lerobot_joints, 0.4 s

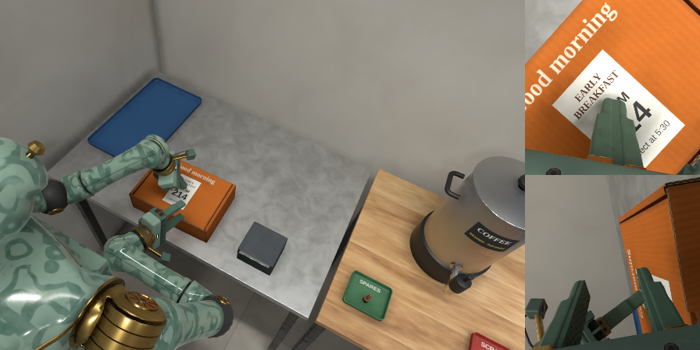R joints 34 20 -87 114 87 128 -52, 415 -70 157, 95 -19 -24, -25 -2 -97, 46. L joints 39 -1 -37 84 57 -110 18, 519 -5 109, 26 -24 -94, -84 -54 -9, 0. Torso joints 371. Base. Camera -8 -442 1144, 55 19 -81, 46 -88 11
{"right_j1.pos": 34.1, "right_j2.pos": 19.6, "right_j3.pos": -87.0, "right_j4.pos": 114.2, "right_j5.pos": 87.3, "right_j6.pos": 127.6, "right_j7.pos": -51.7, "right_grip.pos": 42, "left_j1.pos": 39.2, "left_j2.pos": -1.1, "left_j3.pos": -37.3, "left_j4.pos": 84.0, "left_j5.pos": 57.1, "left_j6.pos": -110.3, "left_j7.pos": 18.0, "left_grip.pos": 0, "t1.pos": 371.5, "forward.pos": 0.0, "left.pos": 0.0, "turn_left.pos": 0.0}

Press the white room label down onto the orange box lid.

{"right_j1.pos": 34.2, "right_j2.pos": 30.4, "right_j3.pos": -84.6, "right_j4.pos": 126.7, "right_j5.pos": 88.5, "right_j6.pos": 127.9, "right_j7.pos": -54.7, "right_grip.pos": 47, "left_j1.pos": 36.9, "left_j2.pos": -0.4, "left_j3.pos": -38.3, "left_j4.pos": 85.5, "left_j5.pos": 55.7, "left_j6.pos": -108.9, "left_j7.pos": 18.0, "left_grip.pos": 4, "t1.pos": 372.1, "forward.pos": 0.2, "left.pos": 0.1, "turn_left.pos": 0.0}
